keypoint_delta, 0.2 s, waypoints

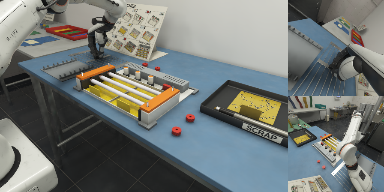R -248 352 1051, -2 100 2, -75 -3 66, 11, tips 22 50 176, 33 82 178, 9 82 177, -14 58 83, -31 58 75. Base. Camera 380, 1 50 86, 100 -1 0

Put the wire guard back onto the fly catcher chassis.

R499486501493499506509499492t502519494i498490497m499492496r500501497l500501497
